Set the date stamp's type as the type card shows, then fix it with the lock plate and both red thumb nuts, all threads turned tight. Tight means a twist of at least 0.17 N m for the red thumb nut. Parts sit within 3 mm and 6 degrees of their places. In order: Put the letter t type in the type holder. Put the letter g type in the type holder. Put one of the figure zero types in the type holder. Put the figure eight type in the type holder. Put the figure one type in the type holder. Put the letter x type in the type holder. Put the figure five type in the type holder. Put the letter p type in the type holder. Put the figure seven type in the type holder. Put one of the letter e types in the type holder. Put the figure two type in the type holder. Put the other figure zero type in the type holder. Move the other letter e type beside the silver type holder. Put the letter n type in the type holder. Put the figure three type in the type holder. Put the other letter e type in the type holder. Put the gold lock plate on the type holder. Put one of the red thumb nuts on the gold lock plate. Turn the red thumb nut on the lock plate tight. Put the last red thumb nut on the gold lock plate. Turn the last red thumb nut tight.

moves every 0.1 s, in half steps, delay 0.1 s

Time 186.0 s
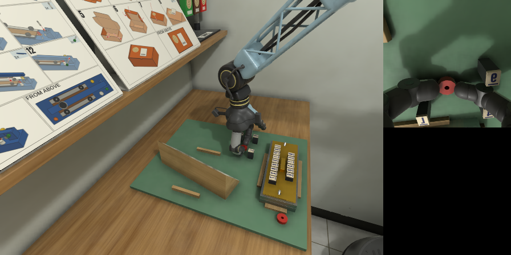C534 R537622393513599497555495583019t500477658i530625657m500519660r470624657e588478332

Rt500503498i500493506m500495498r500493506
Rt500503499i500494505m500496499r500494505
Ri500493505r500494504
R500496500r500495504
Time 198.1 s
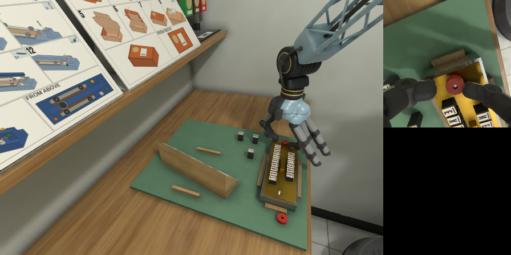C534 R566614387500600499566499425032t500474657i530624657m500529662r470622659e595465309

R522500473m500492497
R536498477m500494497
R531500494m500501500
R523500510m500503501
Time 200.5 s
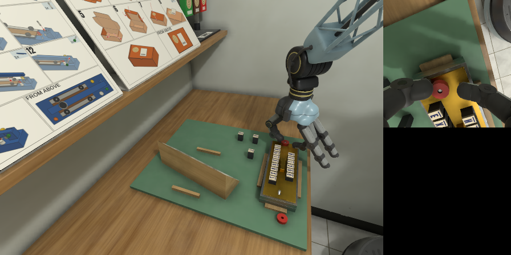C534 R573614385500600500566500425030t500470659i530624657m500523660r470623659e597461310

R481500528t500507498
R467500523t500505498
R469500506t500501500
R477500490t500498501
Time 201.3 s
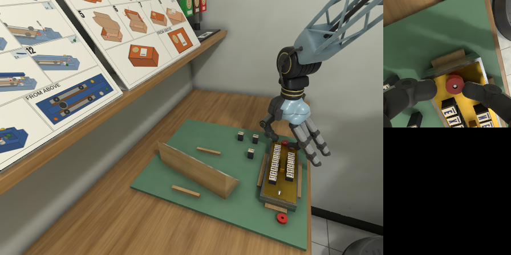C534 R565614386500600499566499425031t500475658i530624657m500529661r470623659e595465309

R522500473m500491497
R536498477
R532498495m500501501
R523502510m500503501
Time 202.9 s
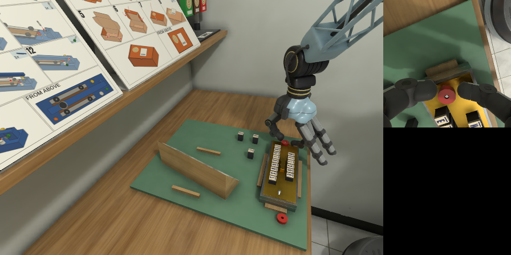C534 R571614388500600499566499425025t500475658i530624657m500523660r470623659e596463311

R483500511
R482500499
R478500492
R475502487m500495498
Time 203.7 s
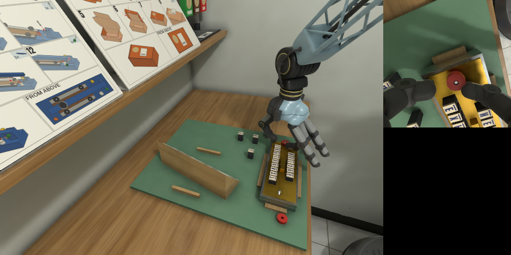C534 R564614386500600500566499425030t500474658i530624657m500526661r470623659e595465308

R534500479m500494498
R531498494m500501501e505492494
R523500510m500503502e501498502
R524502514t500503499e500498510
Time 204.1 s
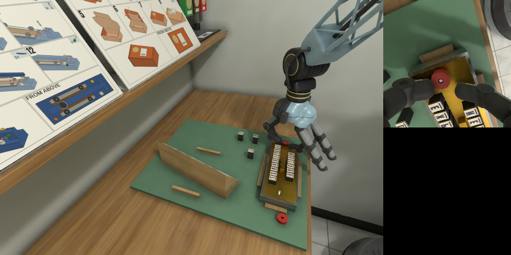C534 R569614383500600500566500425026t500471659i530624657m500520659r470623659e597462307

R525502513t500505499
R525502513t500506498m500501500
R508502517m500501500
R481502525t500507498
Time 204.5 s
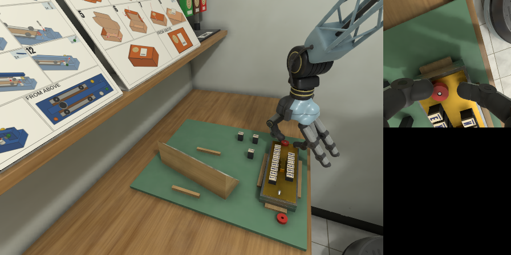C534 R573614386500600500566500425029t500470659i530624657m500523660r470623659e597462309

R466502521
R469502506t500501500
R478500492t500498501
R476500486m500496499
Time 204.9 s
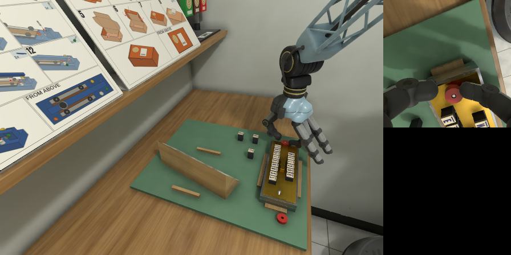C534 R569614389501600499566499425028t500476657i530624657m500527661r470623658e595465311

R473502485m500494498
R475500487t500499500m500492498
R494498482m500491498
R520498474m500492498
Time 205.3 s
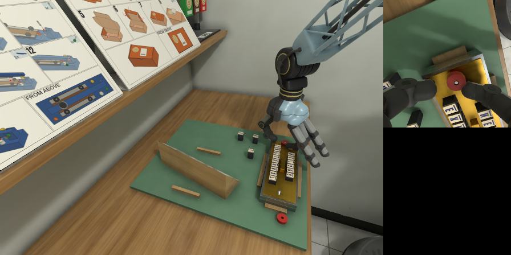C534 R564614386500600500566499425029t500475658i530624657m500527661r470623658e595466307

R534500479m500494498
R531500494m500501500
R525502509
R527502515m500503501
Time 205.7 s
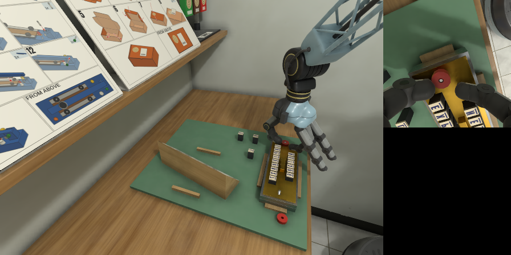C534 R569614382500600500566500425026t500472659i530624657m500520659r470623658e597463306

R527502515t500504499
R524502512t500505498
R508502517t500506498m500501500
R482502526t500507498
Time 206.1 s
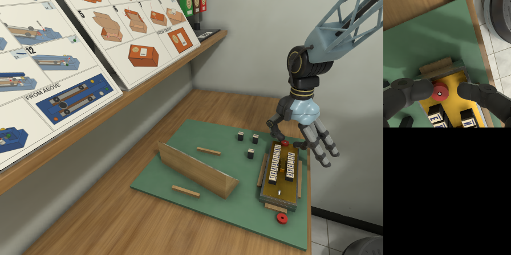C534 R573614386500600500566500425029t500471659i530624657m500523660r470623658e597462310

R467502523
R469500506t500501500
R477500490t500498501
R475500484m500496499
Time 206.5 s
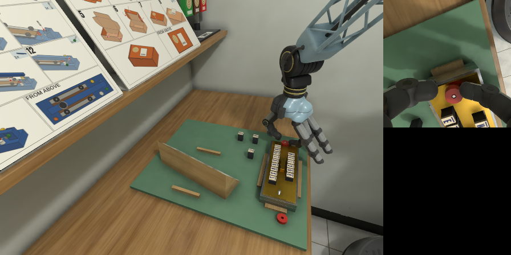C534 R569614389501600499566499425029t500476657i530624657m500528661r470623658e595465311

R473502485m500494498
R475500487t500499500m500492498
R494500482m500491498
R522500473m500492498
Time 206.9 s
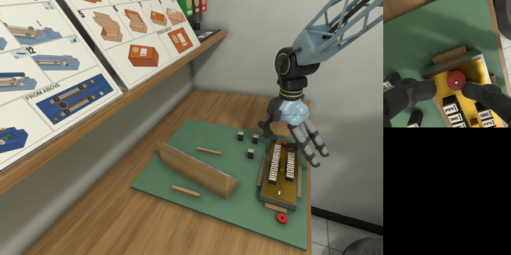C534 R564614386500600500566499425029t500474658i530624657m500527661r470623658e595465308

R536500477m500494498
R532498495m500501500
R524500512
R525502516m500503501
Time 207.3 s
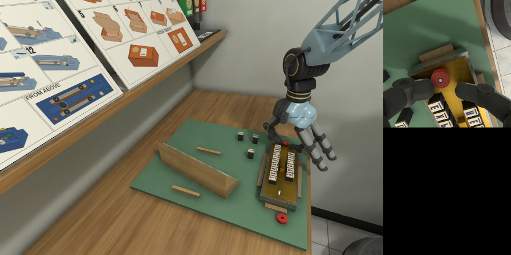C534 R569614383500600500566500425027t500471659i530624657m500521659r470623658e597462307

R525502513t500505498
R524502512
R508502517t500506498m500501500
R482502526t500507498
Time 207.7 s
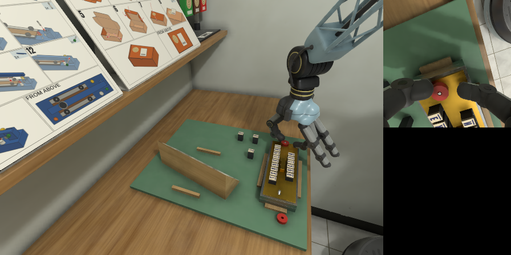C534 R573614386500600500566500425029t500470659i530624657m500523660r470623658e597462310

R467500523
R469500506t500501500
R477500490t500498501
R475500484m500496499
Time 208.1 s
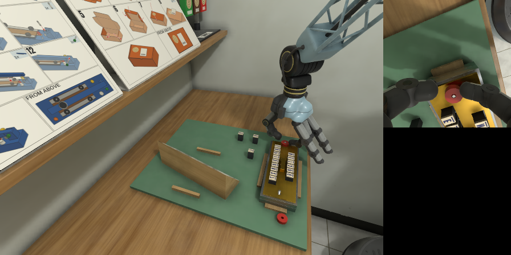C534 R569614389501600499566499425028t500476657i530624657m500527661r470623658e595464311

R473502485t500498500m500494499
R475500487m500492498
R494500482m500491498
R520500474m500492498
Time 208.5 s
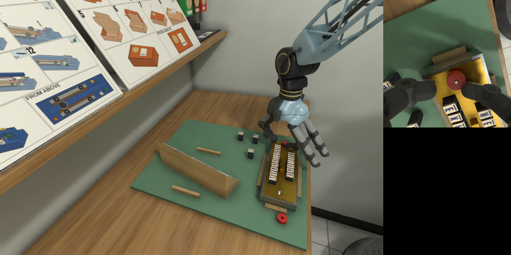C534 R564614386500600499566499425029t500474658i530624657m500526661r470623658e595465308

R536500477
R532500495m500501500
R523500510m500503501
R525502516t500503499
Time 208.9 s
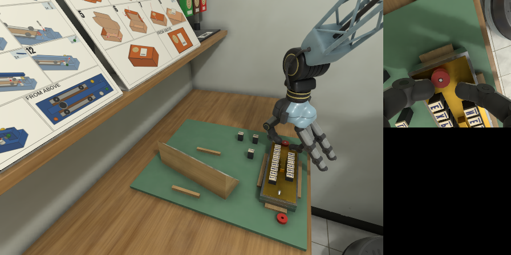C534 R569614383500600500566500425027t500471659i530624657m500521660r470623658e597462307

R525502513t500504499
R525502513t500505499m500501500
R513502513t500506499
R494502515t500507498
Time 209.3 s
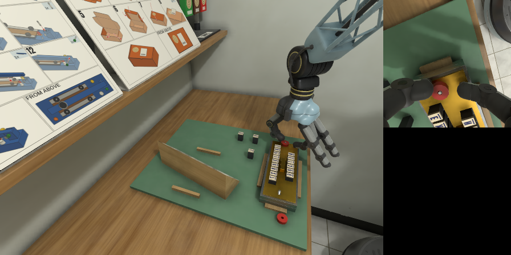C534 R573614386500600500566500425029t500471659i530624657m500523660r470623658e597461310

R483502511t500506498
R488500507t500501499r500502498
Rt500498500
hold
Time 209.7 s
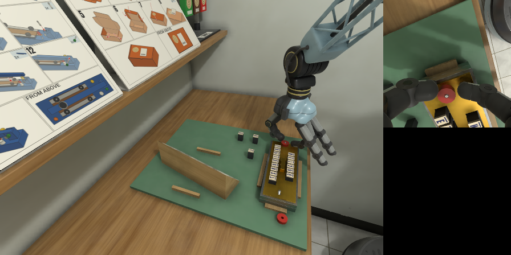C534 R571614388500600499566499425024t500476657i530624657m500524660r470623658e596463311

hold
R496500505
R490500513
R485500509
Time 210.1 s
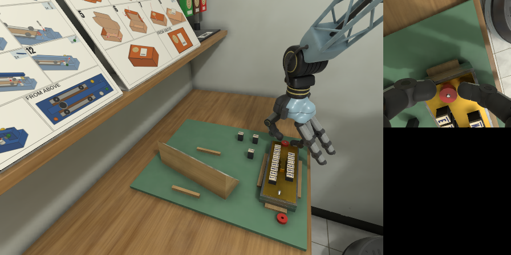C534 R570614389500600499566499425026t500474657i530624657m500524660r470623659e596464312

R482500499
R479500489
R475502484m500496499
R473502485m500494498
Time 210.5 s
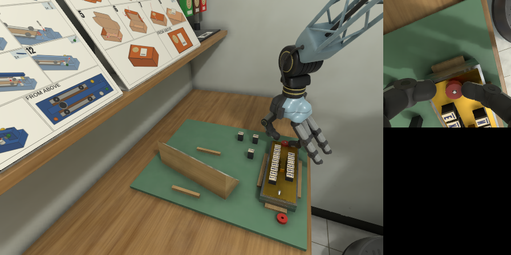C534 R568614388501600499566499425032t500474657i530624657m500529661r470623659e595465310

R473500485m500492498
R491500482m500491498
R520500474m500491497
R536500477
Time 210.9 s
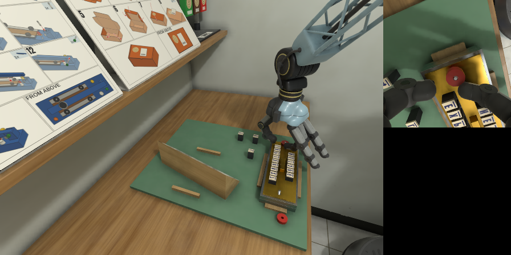C534 R565614384501600500566499425026t500474657i530624657m500523660r470623659e595465308

R531498494m500501500
R523502510m500503501
R528502516t500504499
R528500516500502500500m500502501
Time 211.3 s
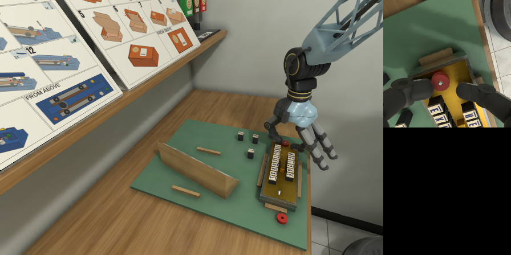C534 R570614383500600500567500425028t500471659i530624657m500522659r470623659e597462307

R528502514t500506499
R513504513
R492502516t500507498
R478502507
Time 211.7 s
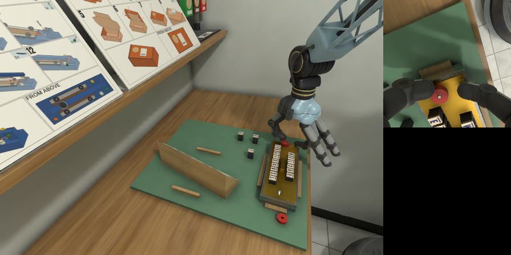C534 R573614387500600500566500425026t500474658i530624657m500523660r470623659e597462311

R475500494t500502499
R483500488500476500500t500499500
R492500493500440500500t500498501
R500502500500416500500
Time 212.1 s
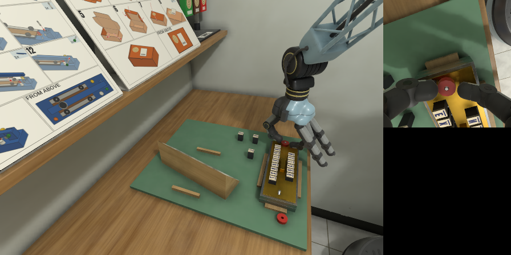C534 R569614386500600500579500438025t500476658i530624657m500523660r470623659e597462311

R501502502500408500500t500498500
R502500499500424500500t500499500
R500500500500458500500
hold
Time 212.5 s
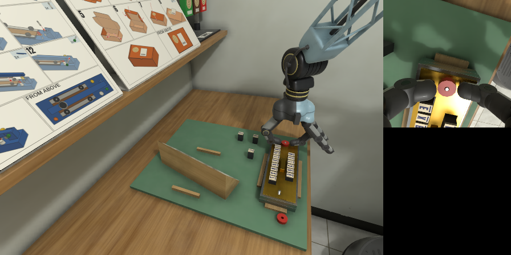C534 R569615386500600500599500483026t500474658i530624657m500523660r470623659e599458317

hold
hold
Rt500503500m500497500r500502498
Rt500505500m500495500
Rt500505500m500495500
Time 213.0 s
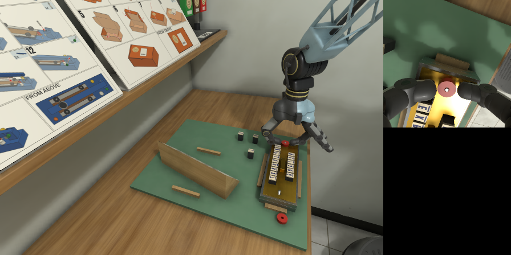C534 R569615386500600500599500485024t500475658i530624657m500522660r470623659e599457318

R500498500500504500500t500504500m500499500
R500498500500516500500t500503498i500498502m500492496r500501499
R500500500500530500500t500509494i500494505m500483490r500498502
R500500500500540500500t500513491i500493506m500476485r500494505
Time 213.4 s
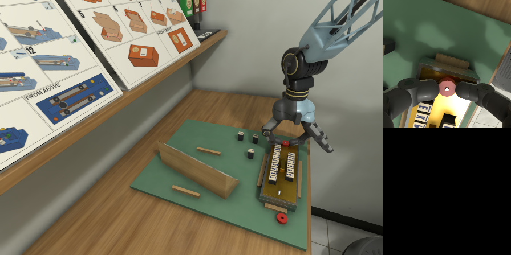C534 R569615386500600500597500478018t500478658i530624658m500519660r470621660e599458316

R500500500500542500500i500492506m500478487r500492506
R500498500500542500500t500514493i500492506m500477488r500492506
R500498500500540500500i500492506r500494504
R500500500500540500500i500492505m500477487r500498501
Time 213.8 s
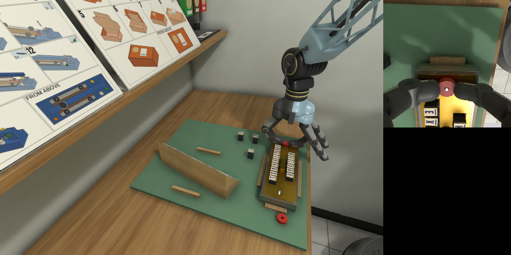C534 R569615386500600500587500450016t500479657i530614666m500518659r470610669e597461312

R500500500500542500500t500514492i500492505
R500500500500542500500i500492505r500502498
R500500500501540502500i500492505
R500500500501530502500
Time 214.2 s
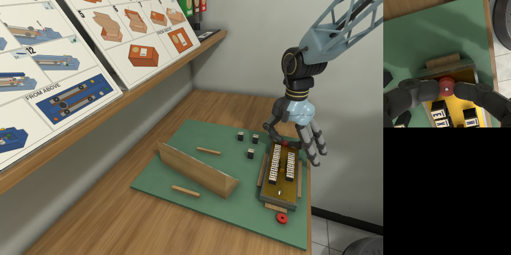C534 R569615386500600500569500428016t500479658i530604672m500518660r470603673e596463309

R500500500500520500500
R500500500499516498500
R500500500500496500500
hold
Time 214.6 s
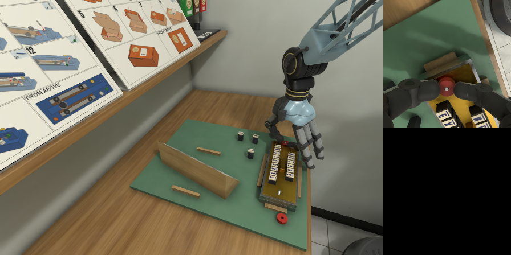C534 R569615386500600500559500419016t500479658i530600675m500518660r470602674e596464308

hold
hold
hold
Rt500509495m500485492r500504498
Rt500501499m500497499r500501500
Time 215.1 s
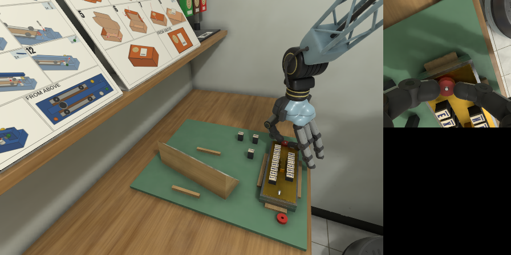C534 R569615386500600500563500422016t500479658i530600675m500518660r470602674e596463309

Rt500499500m500500501
Rm500501500
Rt500499500
Rt500499500m500501499
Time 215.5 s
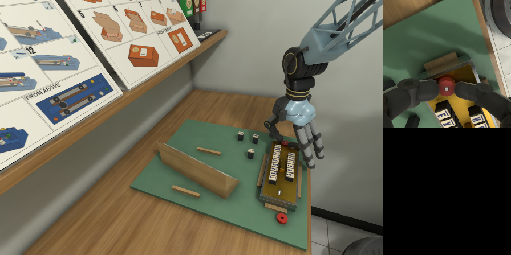C534 R569615386500600500563500422020t500477658i530600675m500520660r470601675e596463309

Rt500496500i500505497m500504499r500506497
Rt500491501i500514491m500508499r500513491
Rt500492500i500515491m500507500r500517488
Rt500496500i500515490m500504500r500512492
Ri500512490r500512491
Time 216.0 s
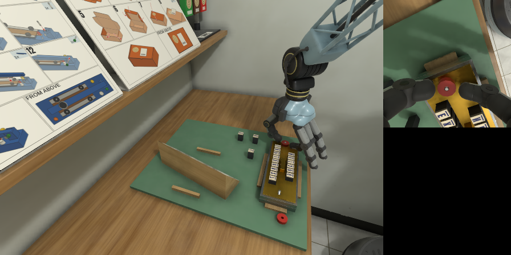C534 R569615386500600500563500422032t500471658i530611668m500526660r470611668e596463309

Ri500509493r500508493
Ri500506495r500505496
Rr500505496
R500494500i500501499
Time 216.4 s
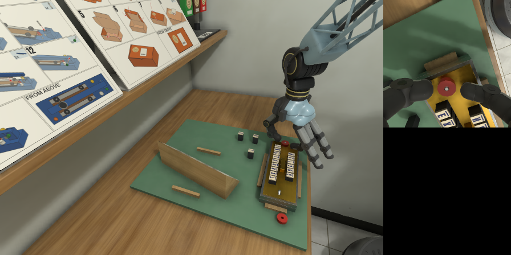C534 R569615386500600500563500422034t500470658i530624658m500527660r470622660e596463309

R500482500
R497470490500498500500r500502498
R489462470500492500500i500503497
R476464443500482500500
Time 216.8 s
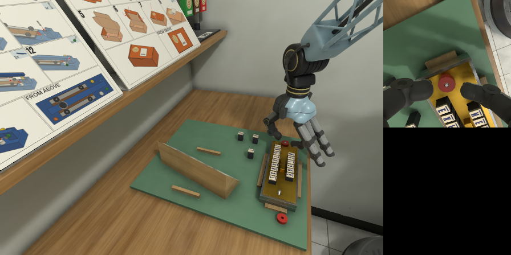C534 R569612385500600500563500422034t500470658i530622660m500527660r470623659e597461307

R463478410500472497500r500503497
R453494384500466497500
R448500368499462496500
R448502365498460497500
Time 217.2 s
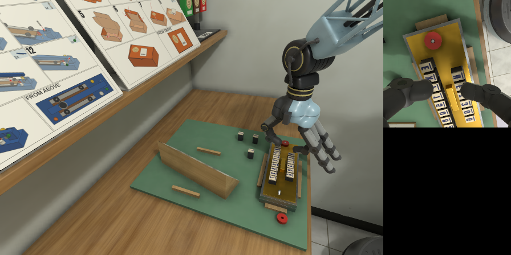C534 R561607365501600500578499437034t500470658i530622659m500527660r470622659e604457291

R447506364498458497500
R448516368499460498500
R451532376499462498500
R458540394496468498500
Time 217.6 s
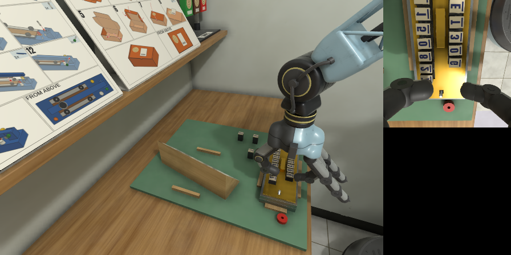C534 R551609337503600500592497462034t500470658i530622659m500527660r470622659e607460277

R470534425497478500500
R484522457497488500500
R495508484498494501500
R499502498
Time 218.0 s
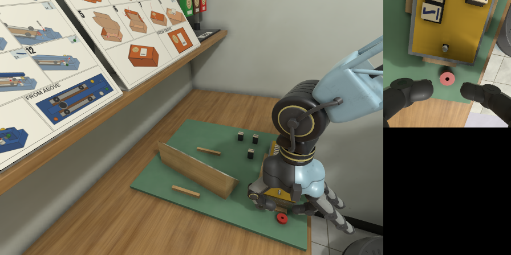C534 R546615324505600500597496475034t500470658i530622659m500527660r470622659e607464273

hold
hold
R500500500
hold
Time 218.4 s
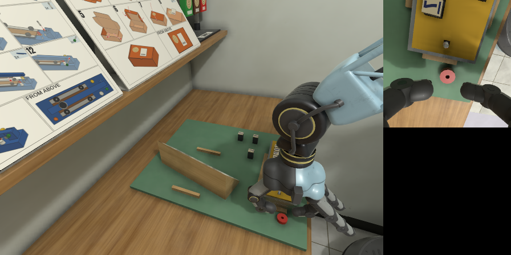C534 R545615323504600499597496476034t500470658i530622659m500527660r470622659e607464274

R501510502
R504522502
R504530502
R501528502
R501522502
